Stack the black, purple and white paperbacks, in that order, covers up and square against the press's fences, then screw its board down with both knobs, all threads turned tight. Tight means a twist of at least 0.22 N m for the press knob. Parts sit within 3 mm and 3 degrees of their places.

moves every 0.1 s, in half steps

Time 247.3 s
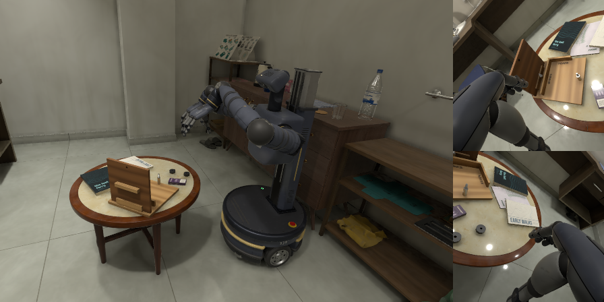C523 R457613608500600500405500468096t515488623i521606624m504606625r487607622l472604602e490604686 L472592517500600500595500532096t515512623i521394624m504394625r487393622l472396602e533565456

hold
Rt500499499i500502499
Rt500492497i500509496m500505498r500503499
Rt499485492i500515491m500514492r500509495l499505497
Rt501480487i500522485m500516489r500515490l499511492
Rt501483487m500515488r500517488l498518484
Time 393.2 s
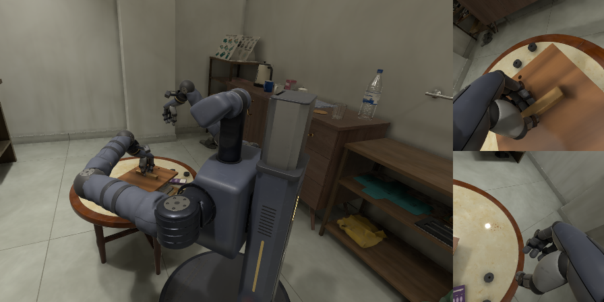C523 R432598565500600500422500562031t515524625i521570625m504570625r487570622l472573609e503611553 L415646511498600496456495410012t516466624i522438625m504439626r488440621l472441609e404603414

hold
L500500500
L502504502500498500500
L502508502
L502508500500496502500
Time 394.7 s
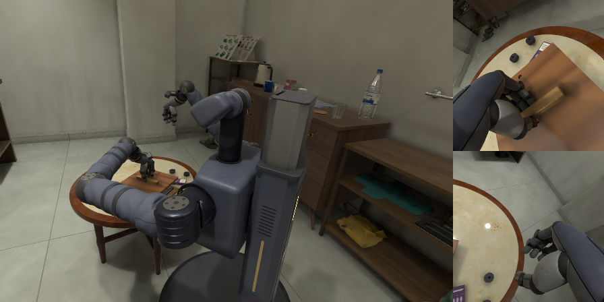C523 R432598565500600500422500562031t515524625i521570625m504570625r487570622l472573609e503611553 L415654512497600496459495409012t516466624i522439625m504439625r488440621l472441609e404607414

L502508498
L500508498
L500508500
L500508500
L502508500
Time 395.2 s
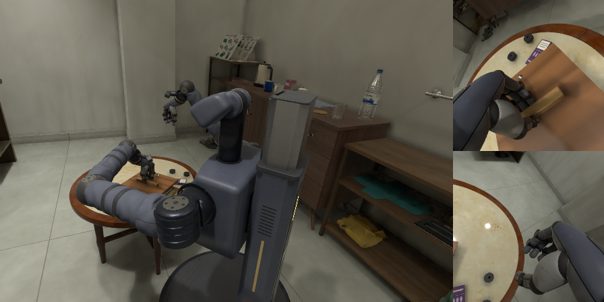C523 R432598565500600500422500562031t515524625i521570625m504570625r487570622l472573609e503611553 L415657512497600496459495409012t516466624i522439625m504439625r488440621l472441609e404608414

hold
hold
hold
L500498500
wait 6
Li498518493r500502500
L500500500t499479492i498514495m500508496
Lt500492498i500506499m500503499r500501500
Lt500501500i501499500m500499500r500499500l500499500
Lt500502500i501498500m500498500r500498500l500498500
Lt500503500i501497500m500497500r500497500l500496500
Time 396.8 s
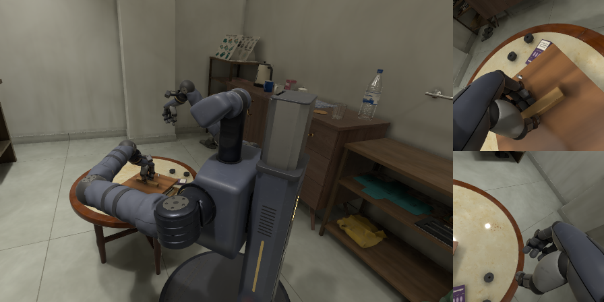C523 R432598565500600500422500562031t515524625i521570625m504570625r487570622l472573609e503611553 L415657512497600496459495409016t516468624i522437626m504437626r488438622l472441609e405608414

Lt500503500i500496500m500496500r500496500l500495500
Lt500510500i500491500m500491500r500491500l500490500
Lt499509500i499493500r500491500l500490500
Ll500490500
hold
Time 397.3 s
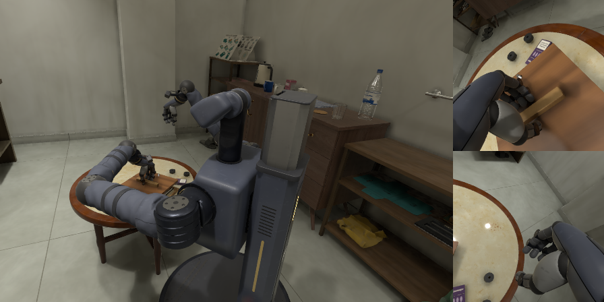C523 R432598565500600500422500562031t515524625i521570625m504570625r487570622l472573609e503611553 L415657512497600496459495409035t515478624i521428626m504428626r488428622l472428609e405609414

L500496500
L500472498
L499444494
L496438466
L490446435500498500500
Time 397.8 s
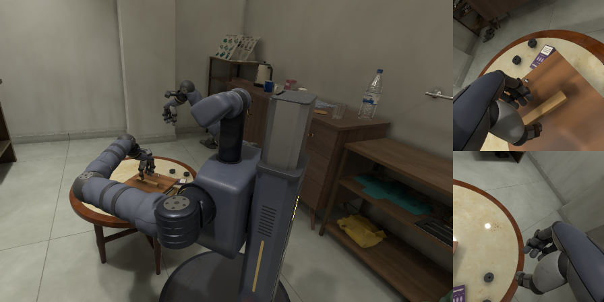C523 R432598565500600500422500562031t515524625i521570625m504570625r487570622l472573609e503611553 L415648509497600496459495409036t515479624i521428626m504428626r488427622l472425609e403604411

L484462411e464484410
L483476401502498498500e467490397
L483484397e472494397
L482488395500498498500e482500395
L482486395500498498500e489502397
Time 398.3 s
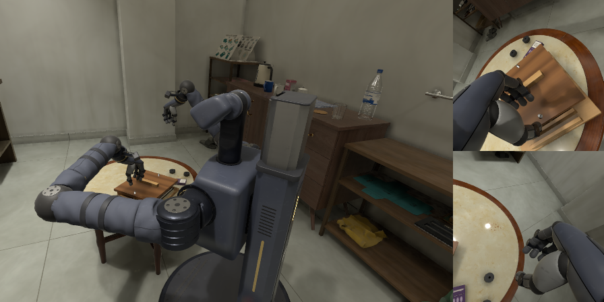C523 R432599565500600500422501562031t515524625i521570625m504570625r487570622l472573609e503611553 L410641483498600497461497408036t515479624i521428626m504428626r488427622l472425609e394602384

L482484395502498498500e496500394
L482488395e503500397
L482486395500498498500
L484486395
L482484395500498498500
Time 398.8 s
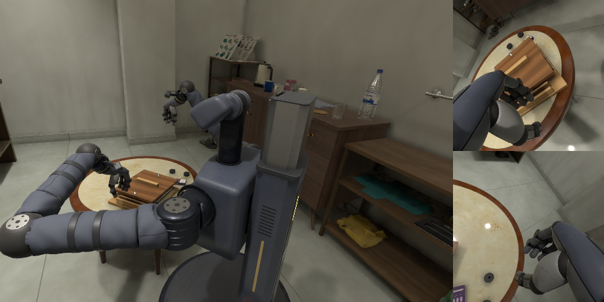C523 R432598565500600500422500562031t515524625i521570625m504570625r487570622l472573609e503611553 L405637454498600499463498407036t515479624i521428626m504428626r488427622l472425609e396602356

L482486395
L482486395500498498500e538494406
L483486399502498498500e544490408
L486488409
L491494443
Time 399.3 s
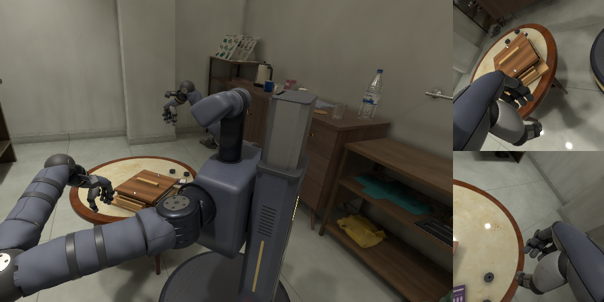C523 R432598565500600500422500562031t515524625i521570625m504570625r487570622l472573609e503611553 L401633427499600500464500407036t515479624i521428626m504428626r488427622l472425609e407601330

L495496480
L500500498
hold
R500502500
R502530504500496500500e527510507
